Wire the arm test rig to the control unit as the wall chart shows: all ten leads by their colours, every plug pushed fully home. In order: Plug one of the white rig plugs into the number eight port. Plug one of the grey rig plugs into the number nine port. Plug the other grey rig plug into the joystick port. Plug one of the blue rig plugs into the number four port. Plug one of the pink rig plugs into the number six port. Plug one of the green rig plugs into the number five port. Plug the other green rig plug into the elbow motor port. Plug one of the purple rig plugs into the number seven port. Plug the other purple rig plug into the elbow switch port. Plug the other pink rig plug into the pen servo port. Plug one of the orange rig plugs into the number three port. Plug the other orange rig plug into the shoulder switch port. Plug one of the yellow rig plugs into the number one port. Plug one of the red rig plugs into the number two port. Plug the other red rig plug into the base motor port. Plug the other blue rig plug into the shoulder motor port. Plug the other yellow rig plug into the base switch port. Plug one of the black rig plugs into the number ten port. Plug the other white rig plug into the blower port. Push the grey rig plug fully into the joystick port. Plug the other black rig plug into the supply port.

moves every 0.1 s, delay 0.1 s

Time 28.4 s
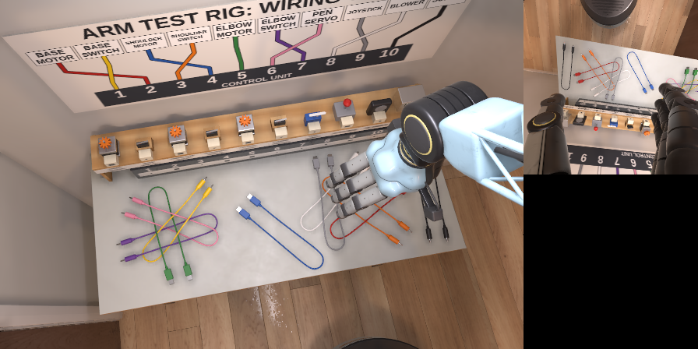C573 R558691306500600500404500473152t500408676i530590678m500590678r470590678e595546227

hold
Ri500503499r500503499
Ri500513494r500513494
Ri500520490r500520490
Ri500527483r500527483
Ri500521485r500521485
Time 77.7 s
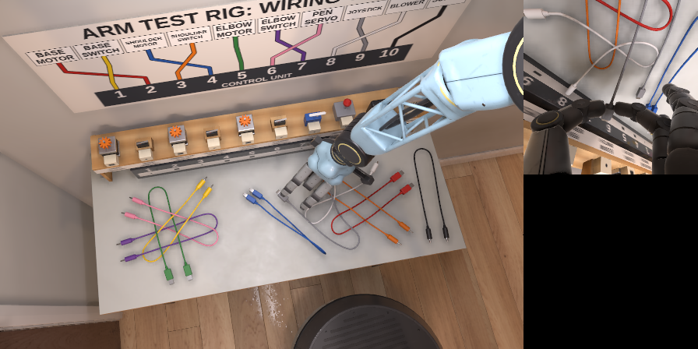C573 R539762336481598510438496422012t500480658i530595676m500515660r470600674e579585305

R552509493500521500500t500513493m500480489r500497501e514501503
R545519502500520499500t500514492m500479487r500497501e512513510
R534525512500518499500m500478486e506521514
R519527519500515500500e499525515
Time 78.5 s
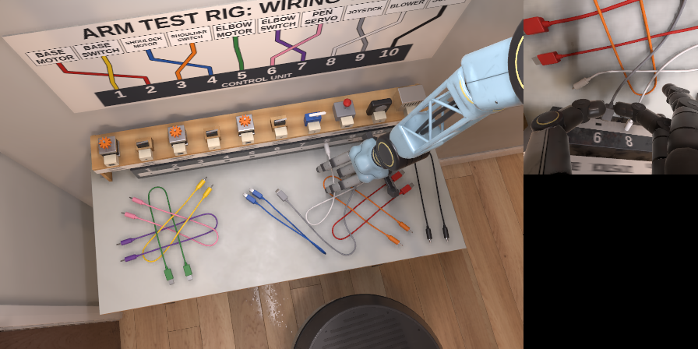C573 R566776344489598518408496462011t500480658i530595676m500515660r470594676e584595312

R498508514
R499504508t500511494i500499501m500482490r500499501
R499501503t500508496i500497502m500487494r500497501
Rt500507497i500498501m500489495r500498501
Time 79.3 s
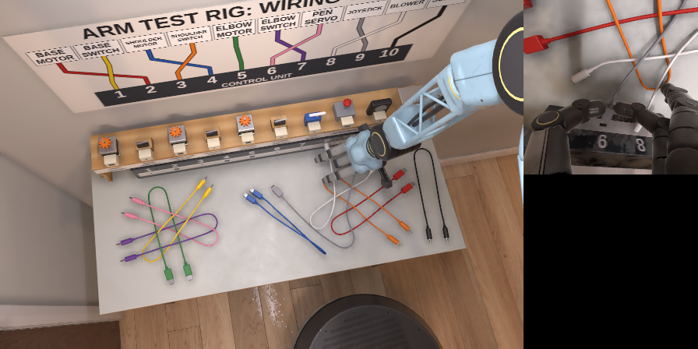C573 R565780350490598518407497464012t500480658i530593677m500515660r470593677e584600314

R500499506
R500499505
R499499505
R499500505
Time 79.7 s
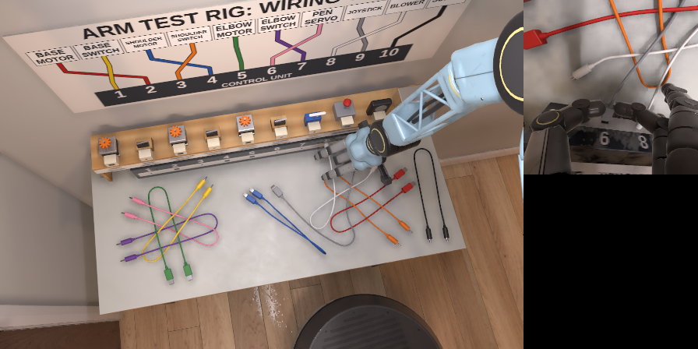C573 R565779352490598518406497465012t500480658i530594677m500515660r470594676e584600314

R499501504
R499502504
R499502504
R498502503500501500500
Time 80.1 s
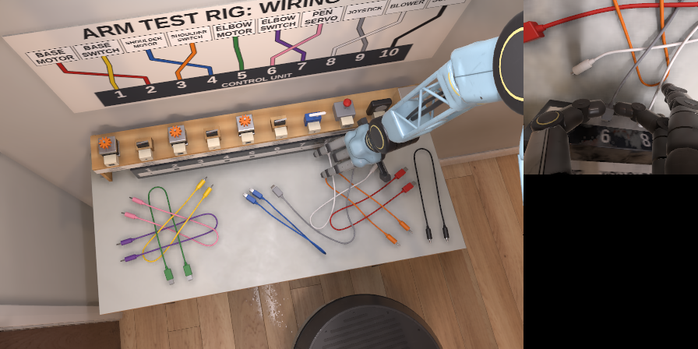C573 R565780354490598518406497465012t500480658i530594677m500515660r470594676e584601315

R499501504t500508496i500501499m500488494
R499500506t500509495m500485492r500501500
Rt500510494m500483490
R500500500t500512493m500480488
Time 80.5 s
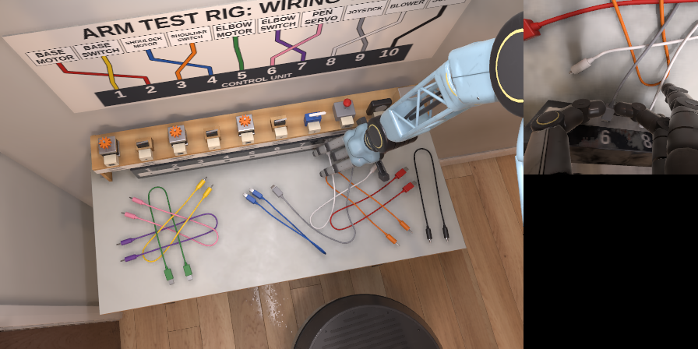C573 R565780355490598518406497466012t500480658i530594676m500516660r470594676e584601315

Rt500513493m500479488
hold
R500500501
hold
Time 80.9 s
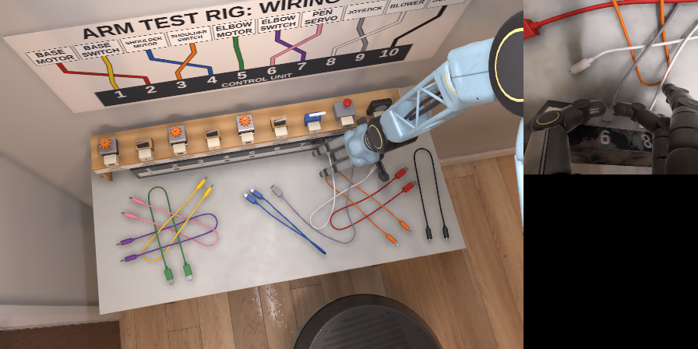C573 R565780355490598518406497466011t500480658i530595676m500515660r470595676e584601315

hold
Rt500513492m500478487
R500500499t500514492m500477486
R500500496500499500500
R501501492t500512493i500499500m500480488r500499500
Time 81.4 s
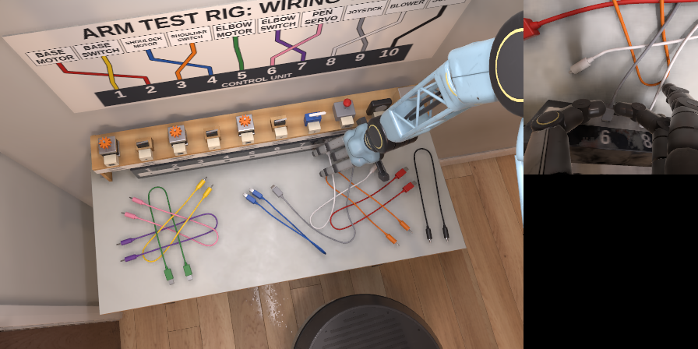C573 R565780355490598519406497466011t500480658i530595676m500515660r470595676e584601315

R502501491499499500500t500511494i500499501m500482490
R502500492t500508496i500497501m500487493r500497501
R501500495500499500500t500507496i500498501m500489494r500499501
Ri500499500
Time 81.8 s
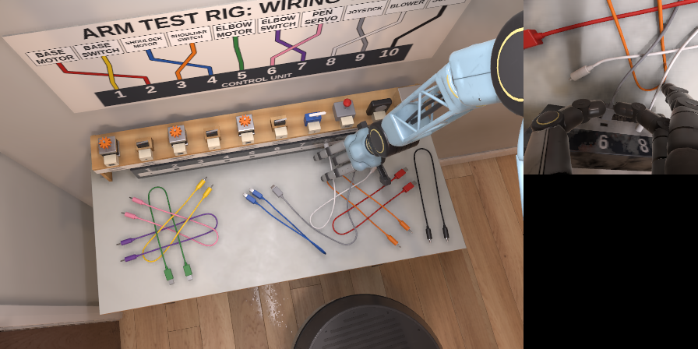C573 R565781352490598518406496465011t500480658i530594677m500515660r470593677e584601315

Ri500502500r500501500
hold
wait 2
R500499501
R500498503500500499500
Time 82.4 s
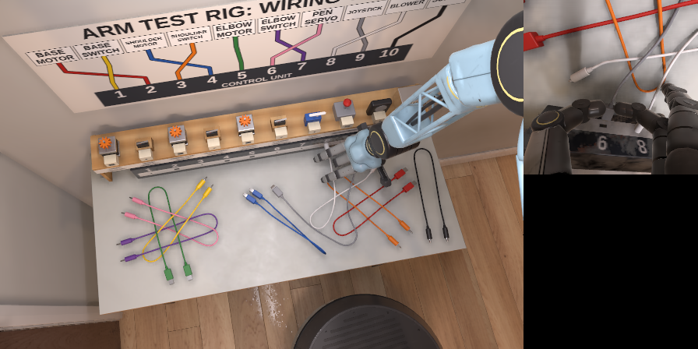C573 R565781351490598518407497464012t500480658i530594677m500515660r470593677e584601315

R500498504
R500498504500500498500
R500498503
R499498503500501499500
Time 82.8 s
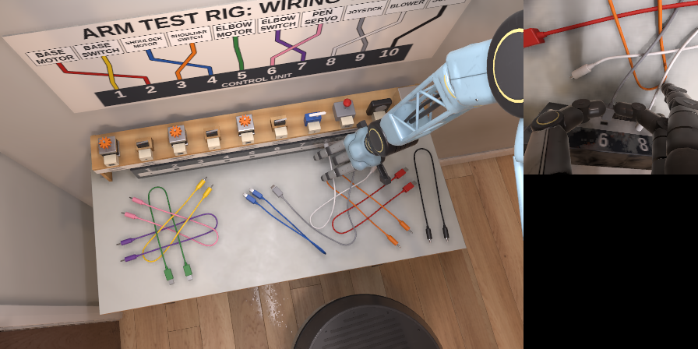C573 R565780353491598518407498464012t500480658i530594677m500515660r470594677e582600314

R499500503
R499502504
R499503504
R499502504
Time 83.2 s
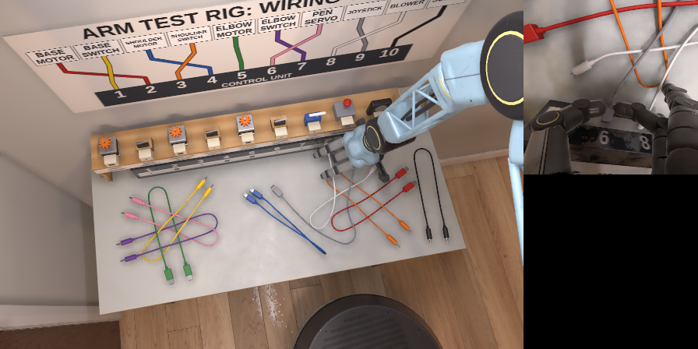C573 R565780354492598518406499465012t500480658i530594677m500515660r470594677e580601314

R499501503
R499500504
Rt500508496i500501499m500486493r500501499
Rt500509495m500484491
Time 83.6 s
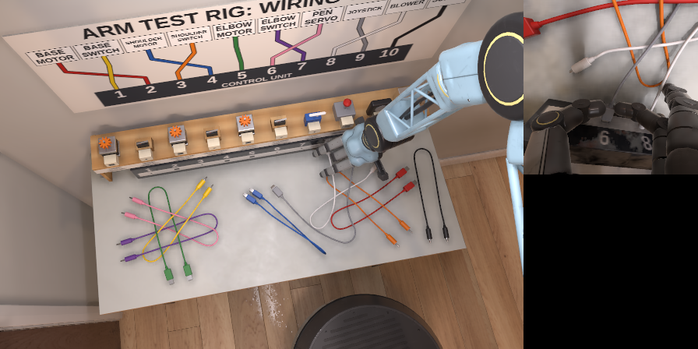C573 R565781355492598518406499465012t500480658i530594677m500515660r470594677e580602315

Rt500511494i500500499m500482490
Rt500512493m500480488
Rt500514492m500477486
R499499504
R499499506
R499499507
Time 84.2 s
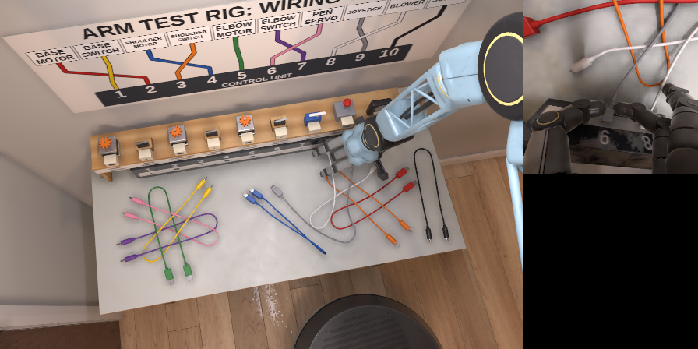C573 R565781355492598518406499465012t500481658i530594676m500515660r470594676e580602315

R498499508500499500500
R498499509
R498499510
R498500509500500500500
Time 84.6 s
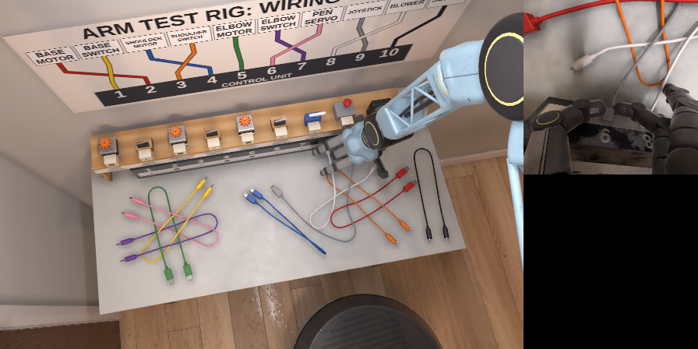C573 R565780357492598517406499465011t500481658i530594676m500515660r470594676e581602315

R497499509
hold
R497500509
hold
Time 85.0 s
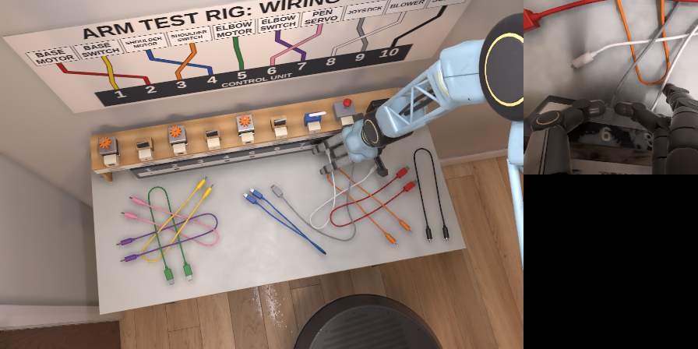C573 R565780357493598517406499465011t500481658i530594676m500515660r470594676e581602315

hold
R499500504t500509496m500486493
R500500501500500500500t500501499m500497499
R500500499t500499500m500500501
R501498498m500501500
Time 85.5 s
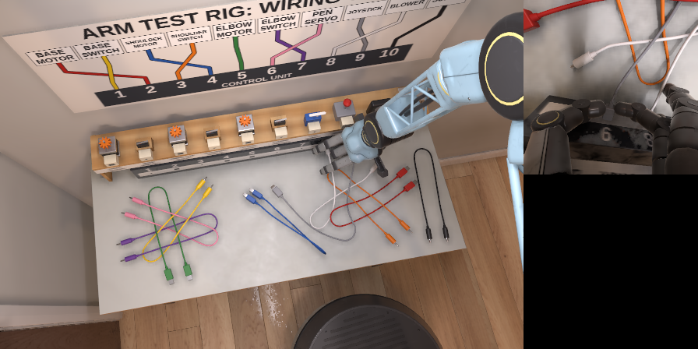C573 R565780357493598517406499465012t500481658i530594676m500516660r470594676e580602315

R501490494t500499500
R500480487499499500500t500500499m500499499
R492473475500495500500t500498500i500507497m500503500r500507497
R482471466500490501500t500494500i500518490m500507500r500516491
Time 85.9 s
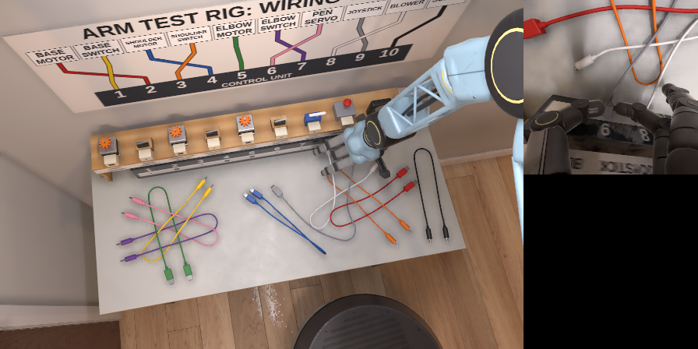C573 R565776354492598517407499464014t500479658i530594676m500517660r470594676e581597313

R470475463500485501500t500493500i500520489m500509500r500517491
R460481464500483501500t500495500i500519487r500516490
R450489469499481501500i500512491r500514490
R443496474499480501500i500509493m500501500r500511491
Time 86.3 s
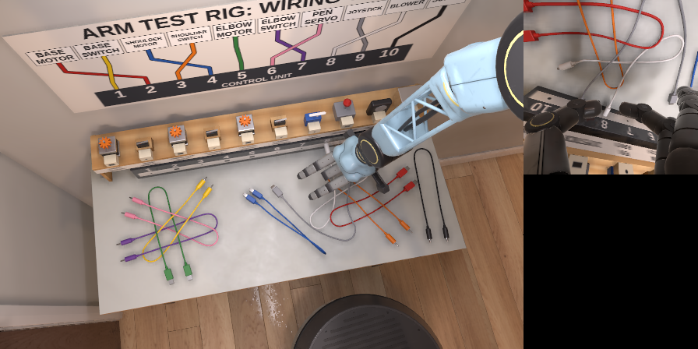C573 R553765339488598516416498446028t500473658i530615665m500525660r470613666e575585305

R442500478499480501500
R443502478499480502500r500504497
R451511481500483502500
R462521486500487501500
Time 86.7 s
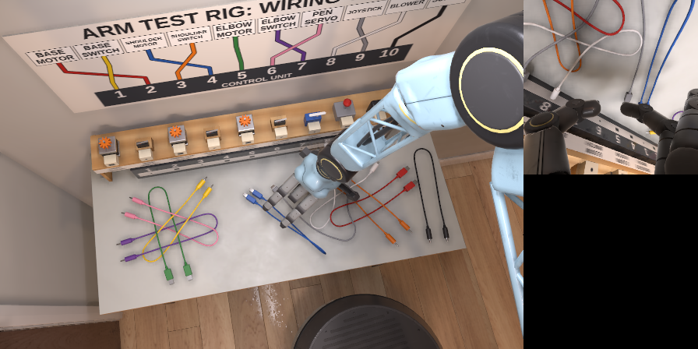C573 R527764328482598510436496423030t500472658i530624657m500526660r470624658e563585301

R478528492500493501500
R492527497i500500499
R500516500500500501500
R501505500i500501499
